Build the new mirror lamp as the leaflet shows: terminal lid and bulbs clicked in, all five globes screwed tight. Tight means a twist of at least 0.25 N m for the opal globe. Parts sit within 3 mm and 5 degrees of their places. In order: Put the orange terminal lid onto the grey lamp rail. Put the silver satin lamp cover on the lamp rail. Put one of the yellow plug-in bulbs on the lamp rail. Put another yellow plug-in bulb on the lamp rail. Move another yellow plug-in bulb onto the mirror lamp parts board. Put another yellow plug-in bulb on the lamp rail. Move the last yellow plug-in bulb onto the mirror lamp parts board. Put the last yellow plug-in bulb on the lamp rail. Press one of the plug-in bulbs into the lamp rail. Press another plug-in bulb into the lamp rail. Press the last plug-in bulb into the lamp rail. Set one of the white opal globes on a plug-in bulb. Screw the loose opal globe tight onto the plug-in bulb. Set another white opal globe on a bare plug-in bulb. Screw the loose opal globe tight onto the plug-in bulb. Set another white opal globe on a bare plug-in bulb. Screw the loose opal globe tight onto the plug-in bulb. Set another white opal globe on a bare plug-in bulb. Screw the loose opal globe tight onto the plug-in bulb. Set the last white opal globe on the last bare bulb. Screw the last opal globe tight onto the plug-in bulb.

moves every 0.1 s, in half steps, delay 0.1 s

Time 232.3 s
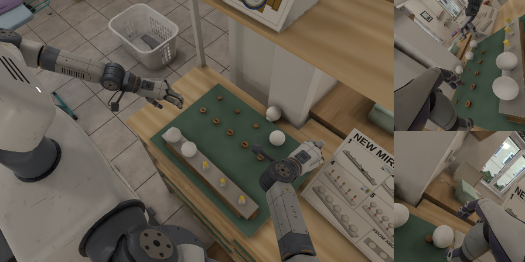C558 R562721362530591527573459555070t515504624i524589625m507590625r490540566l479539560e532667254 L450712416536593507408534520071t515496624i523410625m506410625r490460566l479461560e340636423

L484502523498480496500
L486502525498480496500
L486504525497480494500
L484504523497480494500
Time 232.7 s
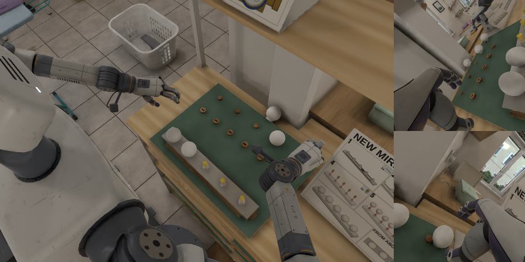C558 R562721362530591527573459555070t515504624i524589625m507590625r490540566l479539560e532667254 L447712421538592510407537506071t515496624i523410625m506410625r490460566l479461560e334640417

L483504525498480496500
L483502525498482496500
L475504537494470492500
L460506559491452489500
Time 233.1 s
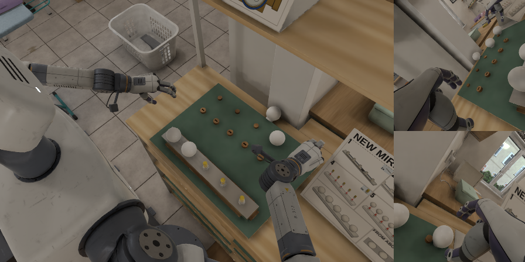C558 R562721362530591527573459555070t515504624i524589625m507590625r490540566l479539560e532667254 L444713427540591514409541492071t515496624i523410625m506410625r490460566l479461560e328646410

L454508563492446488500
L459506552494456489500
L476506532495472493500e496542448
hold
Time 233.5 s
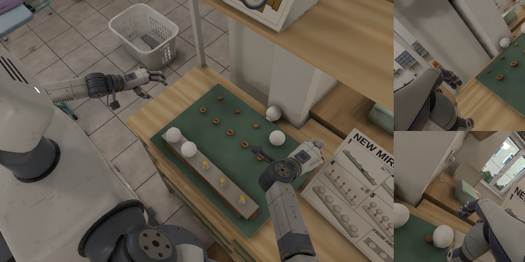C558 R562721362530591527573459555070t515504624i524589625m507590625r490540566l479539560e532667254 L435714438541589522421547460071t515496624i523410625m506410625r490460566l479461560e322661391

hold
hold
hold
L499498499
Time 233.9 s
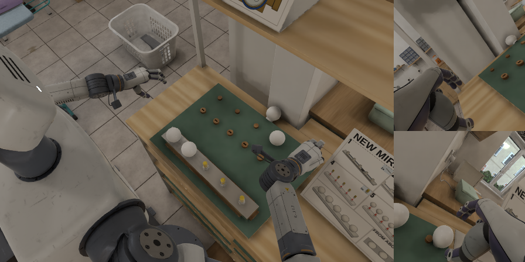C558 R562721362530591527573459555070t515504624i524589625m507590625r490540566l479539560e532667254 L435715439541588522422547458071t515496624i523410625m506410625r490460566l479461560e322663389

R501500501499500501500
R508508510491500510500
R512514516483500519500
R515516519479500524500
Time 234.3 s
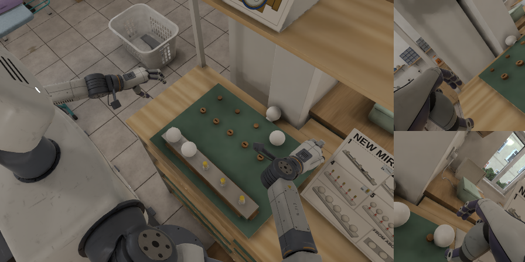C558 R562722363526594523575465556070t515504624i524589625m507590625r490540566l479539560e533667255 L435714439541588523422547458071t515496624i523410625m506410625r490460566l479461560e322663389

R515518519477500525500
R514518521477500525500
R515520519479500524500
R513528515483500519500
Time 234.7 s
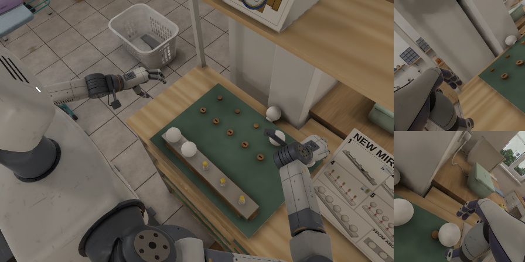C558 R565726367508599508579489560070t515504624i524589625m507590625r490540566l479539560e536663265 L435714439541588523422547458071t515496624i523410625m506410625r490460566l479461560e322663389

R512538508488500513500e502498534
R508542500e498504520
R507534495
R501522496500500500500
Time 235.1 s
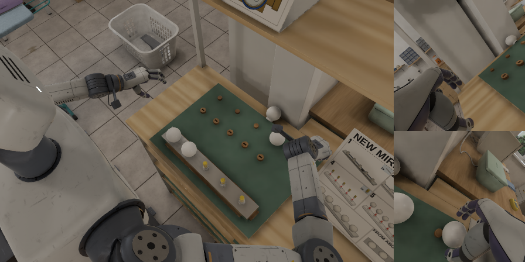C558 R567734368500600500580500560070t515504624i524589625m507590625r490540566l479539560e537663272 L435715439541588523422547458071t515496624i523410625m506410625r490460566l479461560e322663389

hold
R500500500
Rt500508500i500493500m500493500
Rt500512500i500488500m500488500
Rt500512500i500488500m500488500
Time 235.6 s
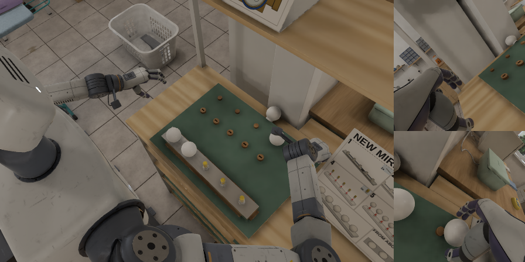C558 R567736367500600500580500560068t515505624i524588625m507588625r490540566l479539560e536664273 L435715439541588523422547458071t515496624i523410625m506410625r490460566l479461560e322663389

Rt500511500i500488500m500488500
Rt500498500i500499500m500499500
Rt500504500i500499500m500499500r500500499l500500499
Rt501512498i499497499m500497498r500500497l501500497
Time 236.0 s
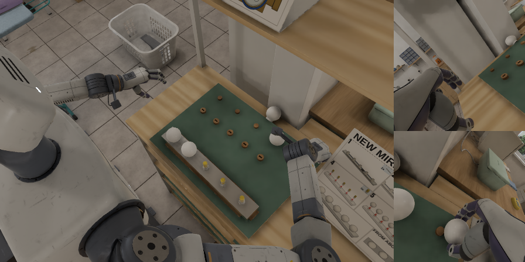C558 R567736367500600500580500560050t515512625i524577626m507578626r490540566l479539560e536664273 L435714439541588523422547458071t515496624i523410625m506410625r490460566l479461560e322663389

Rt501517498i499494499m500494499
R500496500i499493499m500494498r500500497l501501497
R497480503t500516498i499490499m499491499r500500497l501501497
R496464504m499490498
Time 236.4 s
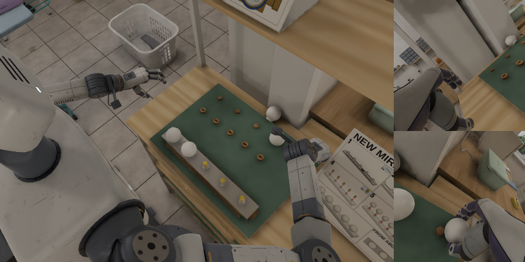C558 R567735367500600500580500560047t516516624i524578625m507578625r490540562l479539557e536664273 L435715439541588523422547458071t515496624i523410625m506410625r490460566l479461560e322663389

R495462506r500500497l500500498
R496468504m500492498r500501497l500500498
R497482503
Rt501517497r500501497l500501498
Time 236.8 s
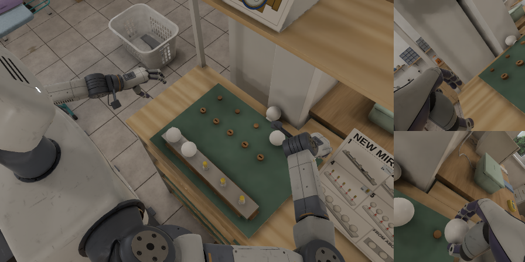C558 R566728368500600500580500560047t515515625i524576625m506577625r490541559l479540554e537661272 L435714439541588523422547458071t515496624i523410625m506410625r490460566l479461560e322663389

hold
hold
R477490493r500501499l500501499
R452480481500498500500
R433474472500488500500
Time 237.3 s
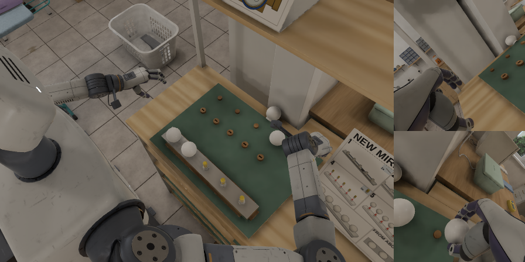C558 R564727368500600500580500560047t515515624i524577626m506577625r490541557l478541552e538661271 L435715439541588523422547458071t515496624i523410625m506410625r490460566l479461560e322663389

R425472467500474500500e508480453
R435480468499448501500
R452488470499424501500
R465492473499414501500
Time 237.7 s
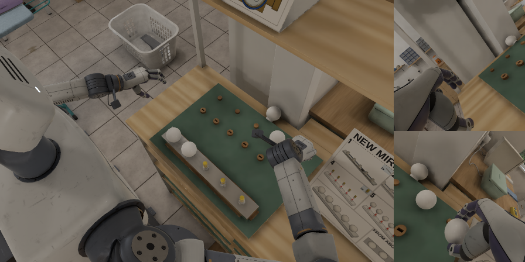C558 R550722362500600500566500575047t515515624i524577626m506577625r490542556l478541552e539658261 L435714439541588523422547458071t515496624i523410625m506410625r490460566l479461560e322663389

R468492476501416501500e518440471
R471492479501418501500
R473492479501426501500
R474494481501428501500
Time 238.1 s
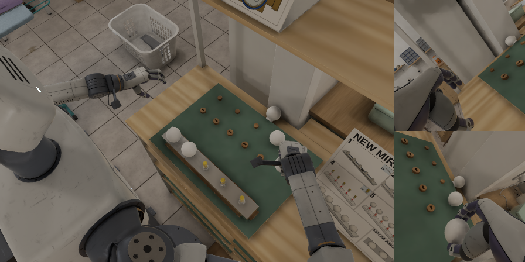C558 R542721356500600499511500599047t515515624i524577626m506577625r490542556l478541552e542647254 L435714439541588523422547458071t515496624i523410625m506410625r490460566l479461560e322663389

R472494480501426501500
R472494480501422501500
R469494477499418501500
R465492476499408501500
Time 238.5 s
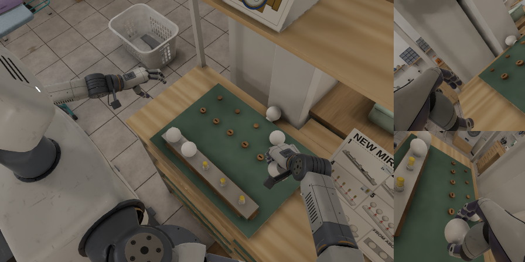C558 R536720352501600500459500591047t515515624i524577626m506577625r490542556l478541552e543644254 L435714439541588523422547458071t515496624i523410625m506410625r490460566l479461560e322663389

R462490474500400503500
R459492474500396503500e505504554
R459492474500396500500e506500562
R462492474500396500500e505498563
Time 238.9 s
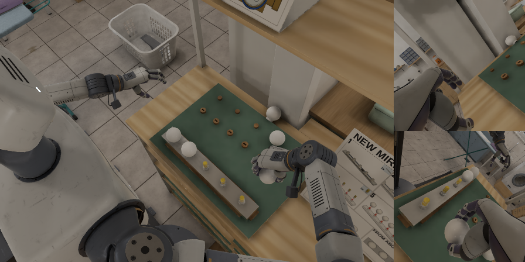C558 R528718346500600500410500543047t515515624i524577626m506577625r490542556l478541552e543646262 L435715439541588523422547458071t515496624i523410625m506410625r490460566l479461560e322663389

R460492472499398501500e502498564
R460492472497398500500e500496562
R460490472499396499500e500488562
R460490472499396501500e499484561
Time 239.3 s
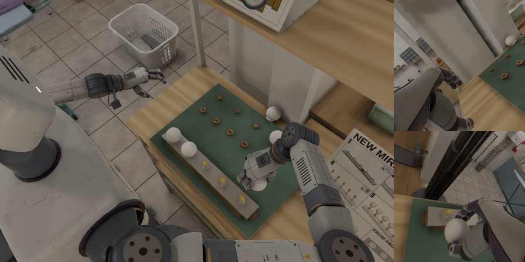C558 R520716340500600501404500471047t515515624i524577626m506577625r490542556l478541552e544645274 L435714439541588523422547458071t515496624i523410625m506410625r490460566l479461560e322663389

R462492474499400501500e498480555
R466494478499414499500
R472496480499430499500
R481500485497450500500
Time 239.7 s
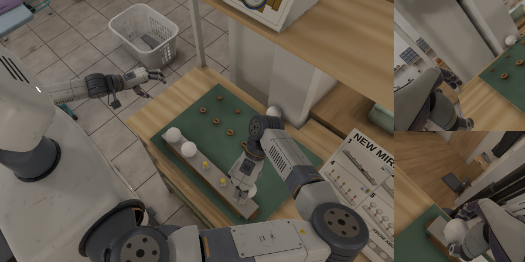C558 R512715334500600501446501416047t515515624i524577626m506577625r490542556l478541552e544642284 L435715439541588523422547458071t515496624i523410625m506410625r490460566l479461560e322663389

R488508492499468501500
R496518496500486500500
R499526499
R500534500
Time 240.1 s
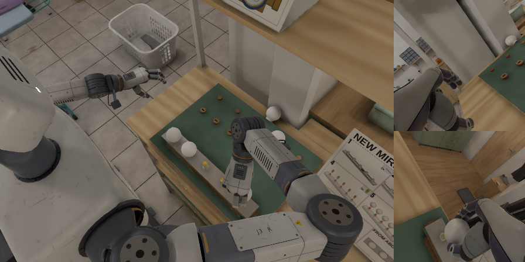C558 R509716332500600500470500405047t515515624i524577626m506577625r490542556l478541552e543643288 L435714439541588523422547458071t515496624i523410625m506410625r490460566l479461560e322663389

R501538501
R500536500
R500530500
R500524500
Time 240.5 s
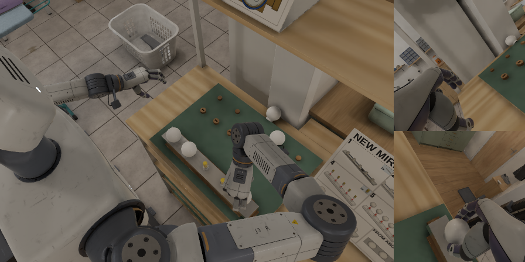C558 R509724332500600500469500405047t515515624i524577626m506577625r490542556l478541552e542647289 L435715439541588523422547458071t515496624i523410625m506410625r490460566l479461560e322663389

R500518500
R500510500
hold
hold
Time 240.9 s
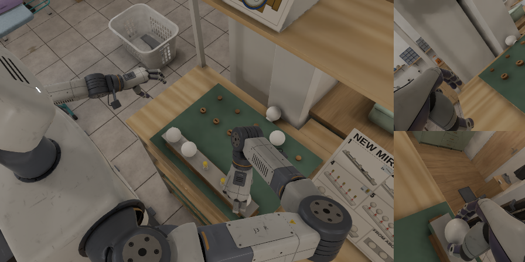C558 R509728332500600500469500405046t515515624i524577626m506577625r490542556l478541552e541649289 L435714439541588523422547458071t515496624i523410625m506410625r490460566l479461560e322663389

R501500501500528500500
R501500501500560500500e505502467
R500502500500586500500
R500502500500600500500
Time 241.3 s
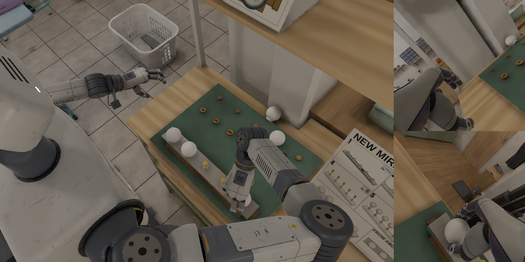C558 R509728332500600500451500413046t514516624i524577626m506578625r490542556l478541552e541649286 L435714439541588523422547458071t515496624i523410625m506410625r490460566l479461560e322663389

R500502500500608500500e507504415
R500500500500610500500
R500502500501610499500
R500502500503610500500e495492398
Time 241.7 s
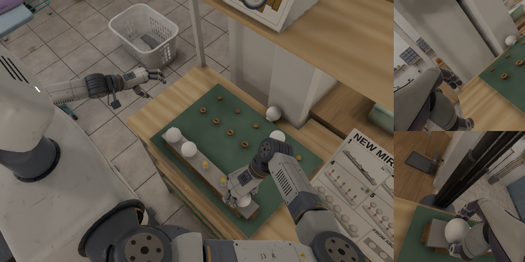C558 R509728332500600499405500470046t514516624i524577626m506578625r490542556l478541552e542650270 L435714439541588523422547458071t515496624i523410625m506410625r490460566l479461560e322663389

R500502500503610500500
R500502500501608501500
R500502500500596500500
R501502499501586499500
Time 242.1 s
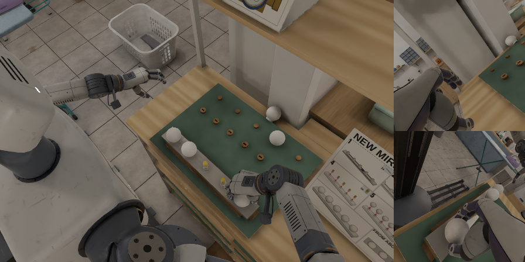C558 R509728332500600500412500547046t515516624i524577626m506578625r490542556l478541552e540648250 L435714439541588523422547458071t515496624i523410625m506410625r490460566l479461560e322663389

R500502500501580499500
R500502500500576500500e473516449
R500502500500576500500e460542445
R499502499501578499500e448560447
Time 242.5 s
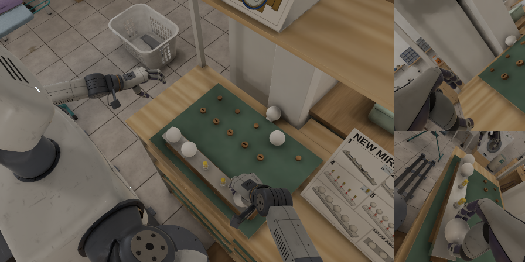C558 R509728332500600499453501588046t515515624i524577626m506577625r490542556l478541552e537648239 L434714439541588522422547458071t515496624i523410625m506410625r490460566l479461560e322663389

R499502499501580499500
R500502500500586500500
R501502501499594499500
R501502501500602497500
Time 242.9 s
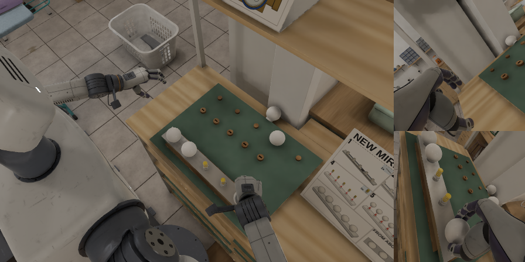C558 R508728332499600500509500600046t514516624i524577626m506578625r490542556l478541552e527660230 L435714439541588522422547458071t515496624i523410625m506410625r490460566l479461560e322663389

R500502500500606497500
R501502501499608499500
R501502501499610499500
R500500500499600499500
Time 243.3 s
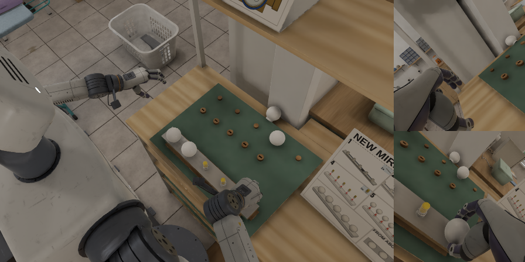C558 R509728333500600501575500566046t515515624i524576626m506577625r490542556l478541552e513679235 L435714439541588523422547458071t515496624i523410625m506410625r490460566l479461560e322663389

R500500500497582500500t502515498i499493499m500493499r500501499l500500499
R500502500497554500500t501507499i499497499m500497499
R500500500497526500500t500499500i500501500m500501500r500499500l500500501
R500500500499486499500t500497500i500503500m500503500r500499501l500500501e515488492
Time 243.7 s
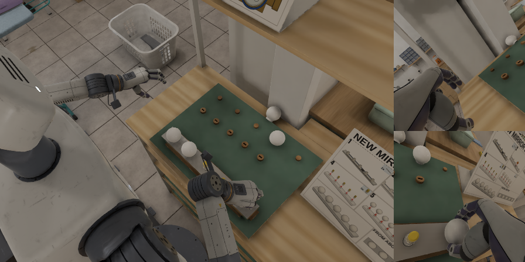C558 R509728333500600501599500513047t515515624i524576625m506577625r490543556l478541551e499694248 L435715439541588522422547458071t515496624i523410625m506410625r490460566l479461560e322663389

R500500500499446499500t500496500i500504500m500504500
R500502500500416500500t500495500i500507500m500506500r500500503l500500501
R500502500499396501500t500495500r500499504l501498505
R499500499500386503500t500498500l501499504e587392431
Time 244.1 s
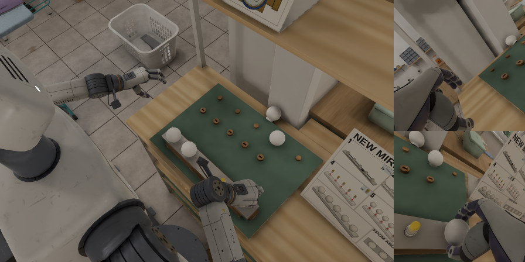C558 R509728333501600500591499542056t515510624i524581625m506581625r490542557l477541552e506688241 L435715439541588523422547458071t515496624i523410625m506410625r490460566l479461560e322663389

R497498500500384503500t500501500r500499506
R497498500500390503500l501499503
R497498500501400501500r500500504
R500498500503408503500r500500502l501499503
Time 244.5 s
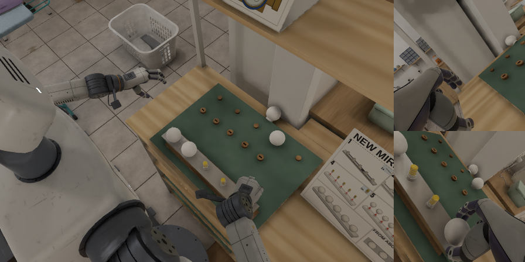C558 R509728333501600498532501595060t515509624i524584625m506584625r490540564l478540557e522667231 L435714439541588523422547458071t515496624i523410625m506410625r490460566l479461560e322663389

R500498500502416504500l500500502
R501498501503420503500e546446533
R501500501501422501500
R501500501500422500500
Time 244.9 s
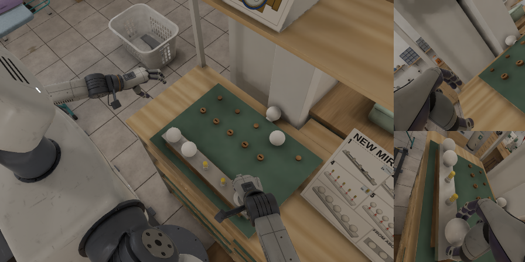C558 R509728332501600499470501595060t515509624i524584625m506584625r490540566l479539560e532654234 L435714439541588523422547458071t515496624i523410625m506410625r490460566l479461560e322663389

R497498500500418503500
R497498500500412503500
R497498500500400503500
R499500501499388501500
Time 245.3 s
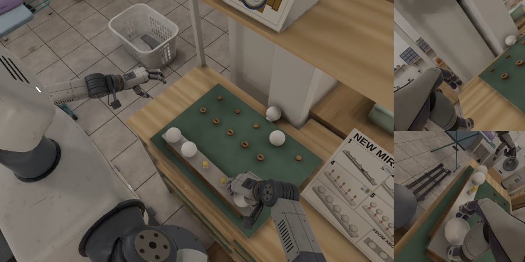C558 R509728332501600500422501563060t515509624i524584625m506584625r490540566l479539560e537652244 L435714439541588523422547458071t515496624i523410625m506410625r490460566l479461560e322663389

R499500501499384501500
R499500501499386501500e512506606
R499498499500386500500
R499498499499384499500e505492602
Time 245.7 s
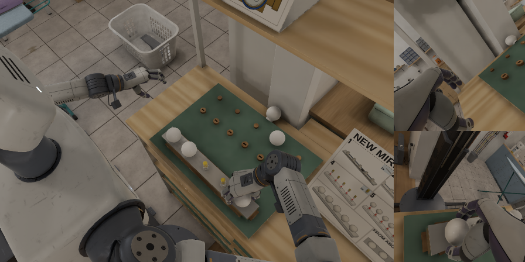C558 R508728332500600501401500486060t515509624i524584625m506584625r490540566l479539560e540656263 L435715439541589523422547458071t515496624i523410625m506410625r490460566l479461560e322663389

R499500499499386499500
R503500500499394499500t500511500i500490500m500490500e497486584
R501500499499406499500t500512500i500488500m500488500
R501498501499432499500t500511500i500489500m500489500
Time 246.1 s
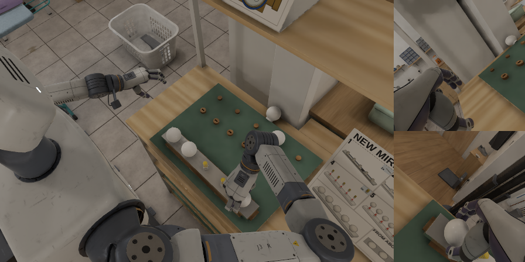C558 R508728332499600501442500418056t515511624i524583626m506582625r490540566l479539560e540654282 L435715439541588523422547458071t515496624i523410625m506410625r490460566l479461560e322663389

R500500500499466499500t499503500i500503500m500502500l500500499
R500500500t499509499i499501500m500500499r500500498l500500497
Rt500515498i499497499m500497498r500500497l501500497
Rm500495498
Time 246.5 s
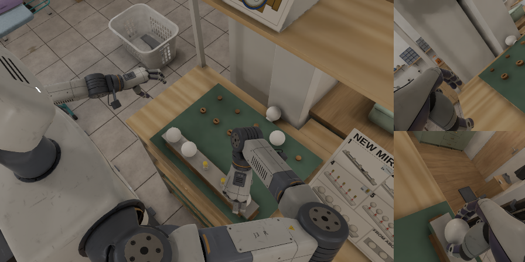C558 R509728332500600500470500405049t516514625i524579626m506579626r490540565l478539559e540653287 L435714439541588523422547458071t515496624i523410625m506410625r490460566l479461560e322663389

Rt500517497i500491499m500490498r500500497l501501497
R499500499500514500500r500500497
R499500499500540500500
R499500499500568500500r500500497l500500498
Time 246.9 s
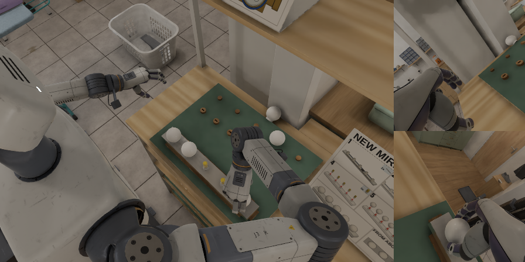C558 R509728332500600500466500406046t516516625i524577626m506578625r490540561l479540555e540653287 L435715439541588522422547458071t515496624i523410625m506410625r490460566l479461560e322663389

R497500500500590500500e506504443
R499500501500602500500
R499500501500606500500r499501498l500501498
R499500501500608500500
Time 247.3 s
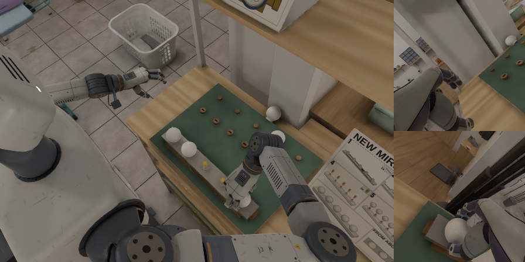C558 R509728332500600500425500434046t516516624i525577626m506578625r491540559l479540553e541654276 L435714439541588522422547458071t515496624i523410625m506410625r490460566l479461560e322663389

R499500501501606499500e498494407
R500500503501606499500i498493499r500501499l500501499
R500500503503608500500
R500500503503604500500
